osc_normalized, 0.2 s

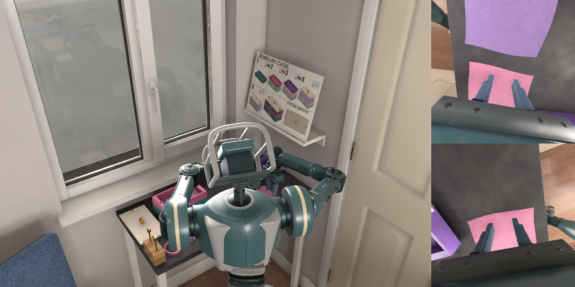R 495 -246 34, -1 3 -100, -93 -36 0, 40. L 457 -127 41, 0 1 -100, 93 36 0, 40. Base. Camera -988 188 1240, 85 -9 -52, -13 -99 -2

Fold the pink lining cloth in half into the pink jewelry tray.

[0.000, 0.000, 0.000, 0.000, 0.000, 0.000, 0.28, -0.001, -0.007, -0.006, 0.000, 0.000, 0.000, 0.28, 0.000, 0.000, 0.000]
